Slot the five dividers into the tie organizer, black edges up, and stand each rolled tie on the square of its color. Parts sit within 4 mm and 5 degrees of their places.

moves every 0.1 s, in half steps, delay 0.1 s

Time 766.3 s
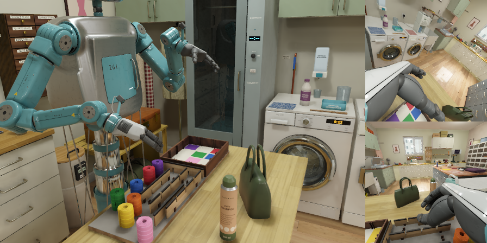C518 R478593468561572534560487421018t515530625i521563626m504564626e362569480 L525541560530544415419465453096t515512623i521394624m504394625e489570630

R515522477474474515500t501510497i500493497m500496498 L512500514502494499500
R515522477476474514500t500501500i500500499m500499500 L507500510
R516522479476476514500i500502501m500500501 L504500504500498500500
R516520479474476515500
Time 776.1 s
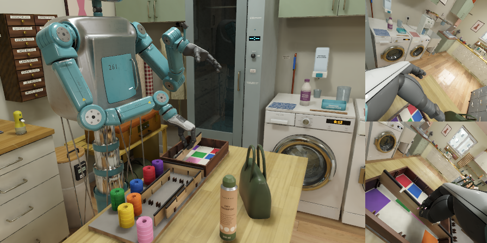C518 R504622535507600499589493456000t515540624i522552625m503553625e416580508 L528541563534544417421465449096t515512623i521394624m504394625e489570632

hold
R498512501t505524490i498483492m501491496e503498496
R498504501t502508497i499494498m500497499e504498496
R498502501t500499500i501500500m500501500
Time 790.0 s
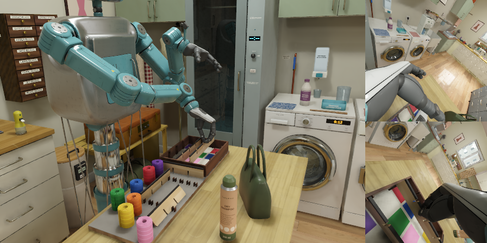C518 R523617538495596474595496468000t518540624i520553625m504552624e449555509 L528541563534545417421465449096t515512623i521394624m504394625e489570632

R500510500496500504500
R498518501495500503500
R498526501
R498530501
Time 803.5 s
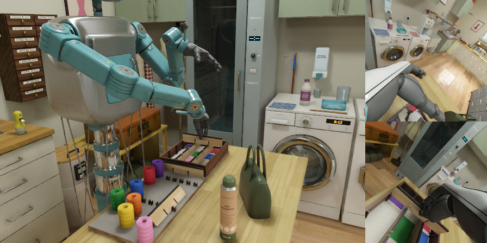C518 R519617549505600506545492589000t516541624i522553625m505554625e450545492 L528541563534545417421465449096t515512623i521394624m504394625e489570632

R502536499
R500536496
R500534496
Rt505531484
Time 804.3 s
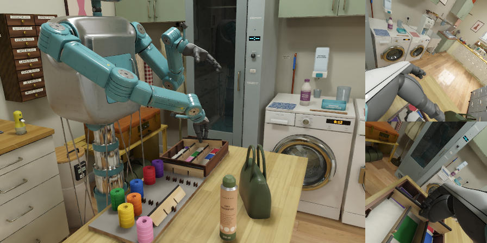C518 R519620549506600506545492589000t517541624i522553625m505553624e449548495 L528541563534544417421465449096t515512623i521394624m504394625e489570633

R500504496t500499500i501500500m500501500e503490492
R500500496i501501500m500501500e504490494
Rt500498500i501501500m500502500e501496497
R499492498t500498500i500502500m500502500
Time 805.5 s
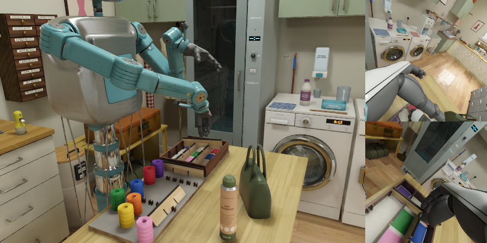C518 R520613545497600493545507589013t516533624i521561625m504561625e454538493 L528541563534545417421465449096t515512623i521394624m504394625e489570632

R501530497
R500536500
R498544496m500503501
R496556493i500504502m500506502
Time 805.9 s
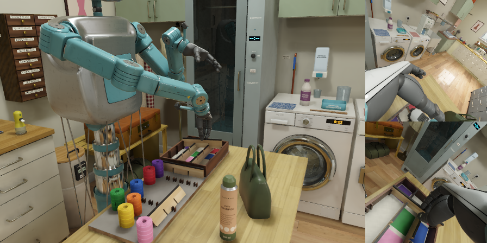C518 R521616545497600494545507589008t516533624i521557623m504556623e454540497 L528541563534544417421465449096t515512623i521394624m504394625e489570632

R496558493i500506503m500507503
R495540498i500507503m500505502
Ri500509503m500506503
Ri501511503
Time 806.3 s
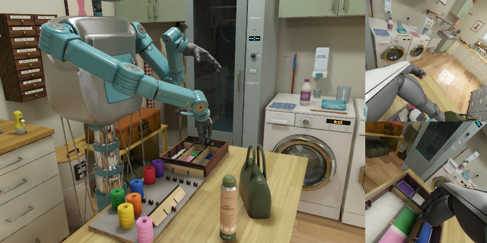C518 R521622545497600494546507589009t516533624i521555623m504559624e454544501 L528541563534544417421465449096t515512623i521394624m504394625e489570633

Ri501512504m500507504
Ri501513504m500508504
Ri501514504
R493522495i501515504m500508504
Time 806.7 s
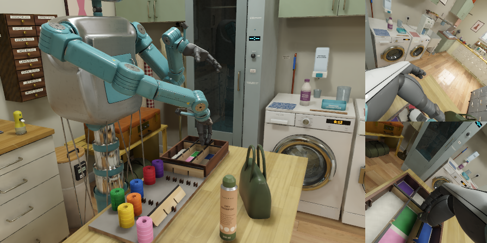C518 R521621545497600494546507589010t516533624i521556624m504559624e454544501 L528541563534544417421465449096t515512623i521394624m504394625e489570632

R493508495i501516504m500509504
R494494496i501516504
R495484498i501514503
R496476497i500501500
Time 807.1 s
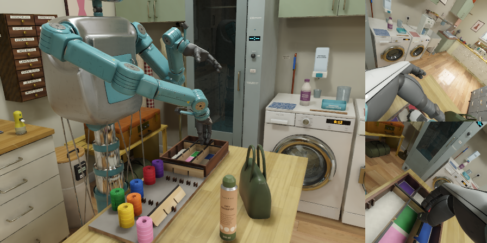C518 R520620544496600493545508589020t516533624i522570628m504566627e453543499 L528541563534545417421465449096t515512623i521394624m504394625e489570632

R492468479500506500500i499491498m500496498
R486462458500516500500i499490498m500494498
R481466438500526500500i500493498
R476476429501534497500i500497499m500497499
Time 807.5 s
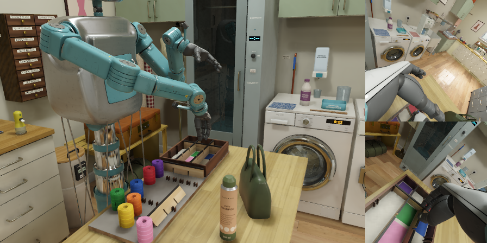C518 R518613538496600493552508585016t516533624i521563626m504563626e452539490 L528541563534544417421465449096t515512623i521394624m504394625e489570632

R473484424501536497500
R472488425502538499500
R472494425502538499500
R472496422502538499500
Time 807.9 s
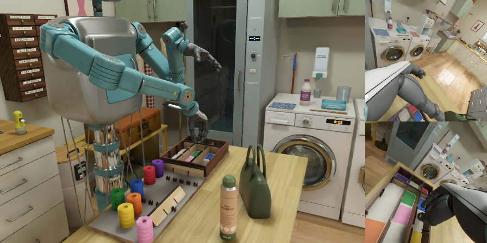C518 R513610522496600494573507568014t516533624i521561625m504562626e443534473 L528541563534544417421465449096t515512623i521394624m504394625e489570632

R472498422501540497500
R472500422501540497500
R472502422502538499500
R472504422502538499500
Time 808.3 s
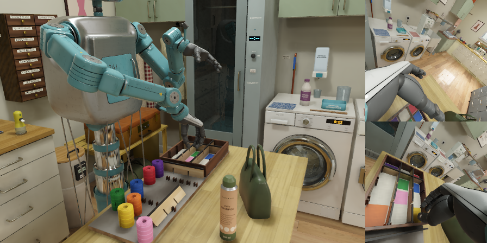C518 R507609506497600496590504544014t516533624i521561625m504562626e432532462 L528541563534544417421465449096t515512623i521394624m504394625e489570632

R472506422499538498500
R472508422499538498500
R472510422501540497500e451504478
R472512422502540499500
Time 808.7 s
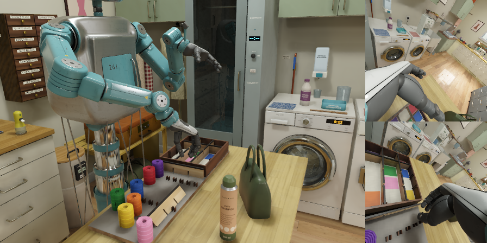C518 R501611489497600498598503517014t516533624i521561625m504562626e420534455 L528541563534545417421465449096t515512623i521394624m504394625e489570632

R472512422502538499500
R473514424501538497500
R473518424499538498500
R473520424499538498500
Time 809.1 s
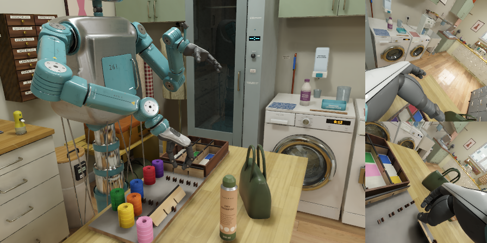C518 R495613472498600499599502489014t516533624i521561625m504562626e410535452 L528541563534545417421465449096t515512623i521394624m504394625e489570632

R474522426501538497500
R475526427501538497500
R476528434499532498500
R479528444499524498500e489506501
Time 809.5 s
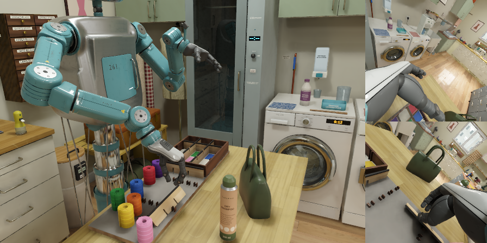C518 R489619455500600500591500460014t516533624i521561625m504562626e402539451 L528541563534545417421465449096t515512623i521394624m504394625e489570632

R487520460
R492514475500504500500
R495508489
R498504496
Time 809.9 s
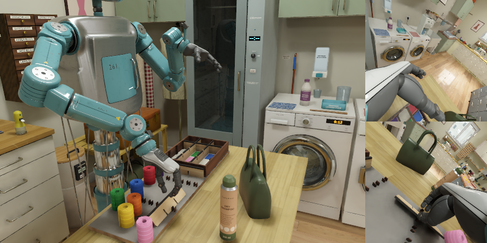C518 R487622449500600500589500454014t516533624i521561625m504562626e401539451 L528541563534545417421465449096t515512623i521394624m504394625e489570633

hold
hold
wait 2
R501516502
R499532503498500501500
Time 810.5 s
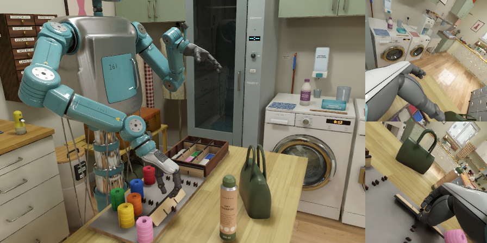C518 R487623449500600500589500454014t516533624i521561625m504562626e401539451 L528541563534545417421465449096t515512623i521394624m504394625e489570633

R499534503
R500526500499500498500
R504510498493502486500
R507494496487500473500
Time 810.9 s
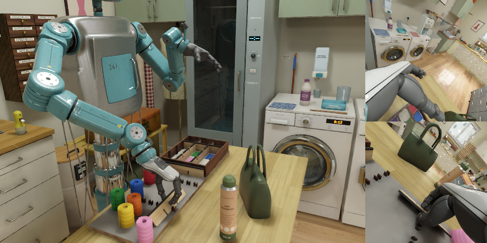C518 R487629449504600497589495454014t515532624i521561625m504562626e402544453 L528541563534545417421465449096t515512623i521394624m504394625e489570633

R505486497484500468500
R504488496484500468500
R505492497486500471500
R504496498488500479500e481522512
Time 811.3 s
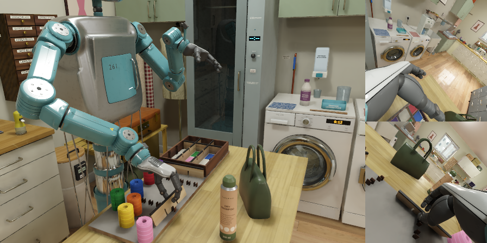C518 R489627448524596488586473456014t515532624i521561625m504562626e395549455 L528541563534545417421465449096t515512623i521394624m504394625e489570633

hold
R502498499498500496500
hold
R500500500
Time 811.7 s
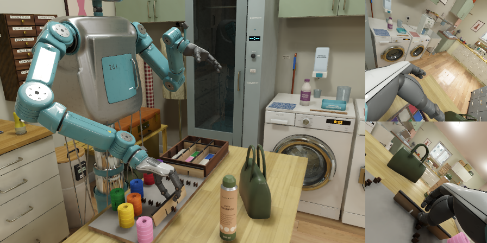C518 R490626448530594484583466457014t515532624i521561625m504562626e393552457 L528541563534545417421465449096t515512623i521394624m504394625e489570632

Rt500502500i500497500m500497500
Rt500504500i500495500m500495500
Rm500495500
Rt500504500i500495500m500494500
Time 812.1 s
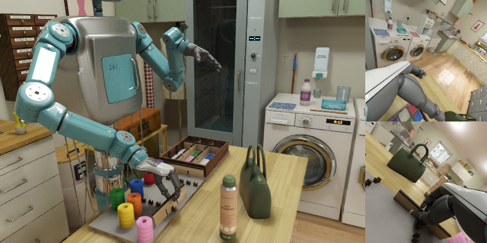C518 R490626448530594484583466457007t516535624i521558625m504557626e393552457 L528541563534545417421465449096t515512623i521394624m504394625e489570632

Rt500504500i500495500m500494500
Ri500495500m500494500
Rt499500500i500498500m500499500
Rt501513495i499492496m500496497
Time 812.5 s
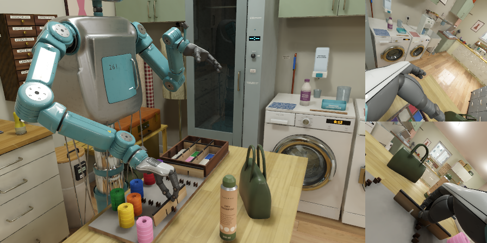C518 R490626448530594484583466457001t516537625i521554626m504553626e393552457 L528541563534545417421465449096t515512623i521394624m504394625e489570632

Rt503526488i499485492m500493494
Rt504533483i498480489m500489493
hold
Rt505530484
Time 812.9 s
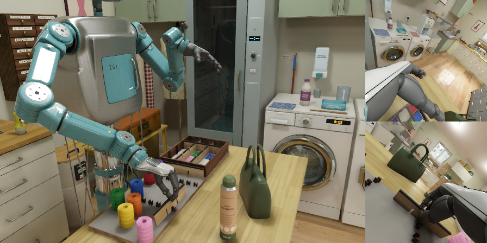C518 R490626448530594484583466457000t516540623i523552625m503553625e393552457 L528541563534545417421465449096t515512623i521394624m504394625e489570632

Ri497480490
hold
Rt505530485
hold
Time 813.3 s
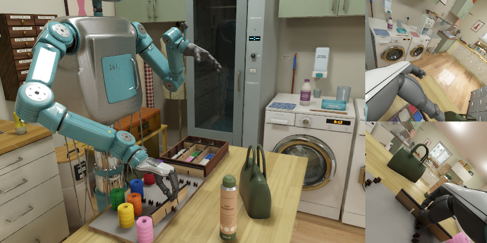C518 R490626448530594484583466457000t516540623i521553625m502552624e393552457 L528541563534545417421465449096t515512623i521394624m504394625e489570632

hold
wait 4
R498490501
R496476502
R495454503
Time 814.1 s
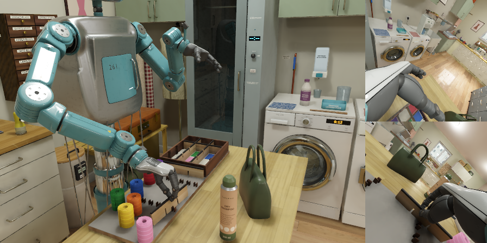C518 R490625448530594484583466457000t516540623i521553625m502552624e392551456 L528541563534545417421465449096t515512623i521394624m504394625e489570632

R493438508
R500430531500496500500
R510434555499490503500
R515454566498478505500
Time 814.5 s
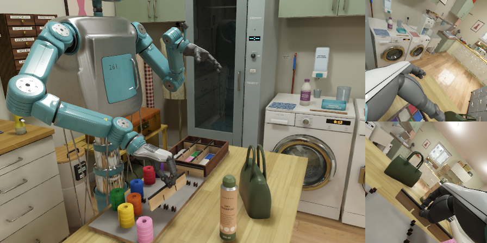C518 R489613451531594484584466457000t516540623i521553625m502552624e389545453 L528541563534545417421465449096t515512623i521394624m504394625e489570632

R518474567498466505500e515480490
R517486565499462507500
R519490564497462508500
R518494567499462507500
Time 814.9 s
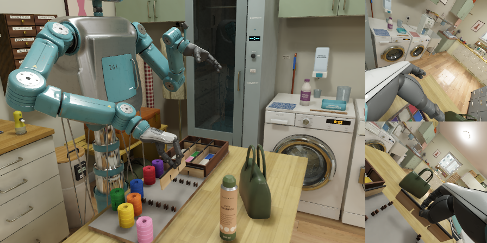C518 R492606465529595489592469477000t516540623i521553625m502552624e392541451 L528541563534545417421465449096t515512623i521394624m504394625e489570632

R518496567499460507500
R517496565499460507500
R519498564497462508500
R519500566497462508500e554474500
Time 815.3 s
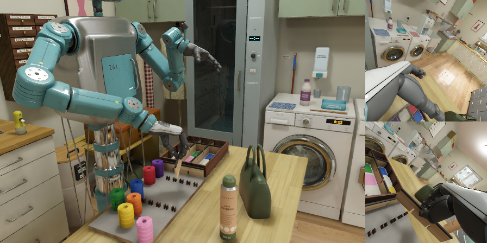C518 R496605479526596496596474505000t516540623i521553625m502552624e399539450 L528541563534545417421465449096t515512623i521394624m504394625e489570632

R519500569499462507500e560470504
R518500567499462507500
R518502567499462507500
R518504567497462508500
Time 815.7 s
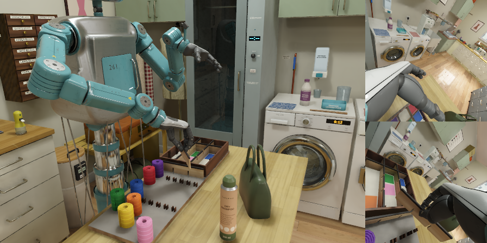C518 R500605494522598501592479532000t516540623i521553625m502552624e411533451 L528541563534545417421465449096t515512623i521394624m504394625e489570632

R518504567497462508500
R518504567497462508500
R518506567499462507500
R518508567499462507500
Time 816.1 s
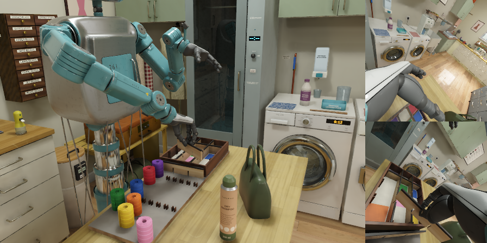C518 R503607511515599505579485560000t516540623i521553625m502552624e434518460 L528541563534545417421465449096t515512623i521394624m504394625e489570632

R518508563497464508500e615416610
R519508556497468508500e580456594
R512510552497470508500e548496565
R510512551498472505500e535514552
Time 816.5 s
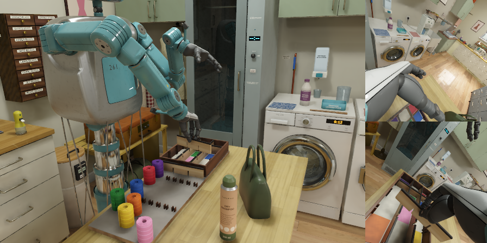C518 R508608524508599506561490579000t516540623i521553625m502552624e452508479 L528541564534545417421465449096t515512623i521394624m504394625e489570632

R510516551498474505500e529518550
R511514548498480505500e524520544
R508512538499488503500
R504508522
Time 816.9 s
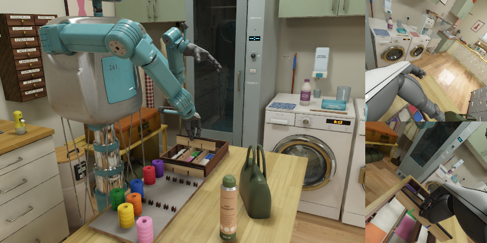C518 R509611533504600506548493588000t516540623i521553625m502552624e457511486 L528541563534545417421465449096t515512623i521394624m504394625e489570632

R500504509
R501500502
hold
hold
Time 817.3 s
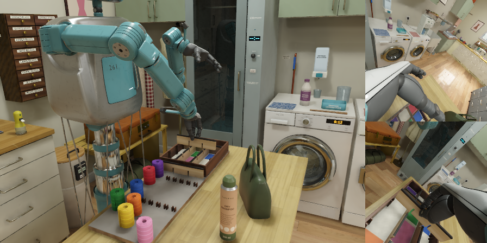C518 R510612536504600506546493588000t516540623i521553625m502552624e458512489 L528541563534545417421465449096t515512623i521394624m504394625e489570632

R499502498506494499500
R498504496513488498500e486534476
R500506496516486496500
R500506496516488496500e483544479
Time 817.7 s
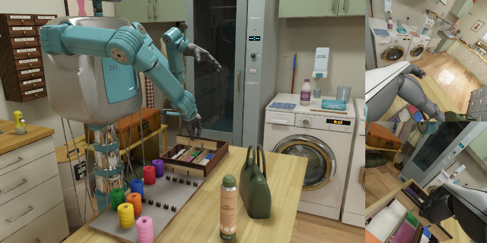C518 R510613535504599514540486591000t516540623i521553625m502552624e455518485 L528541563534545417421465449096t515512623i521394624m504394625e489570632

R499508498510492497500
R500510500
R498512501e496516497
R500512500e496518496
